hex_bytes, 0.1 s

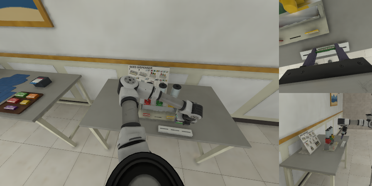R 296 608 344, 5 96 29, 99 -1 -15, 59. Base. Head 7 44. Camera 719, 0 69 72, 100 0 0

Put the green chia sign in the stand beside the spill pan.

8586FE85A81F8157FC89D800800800800800
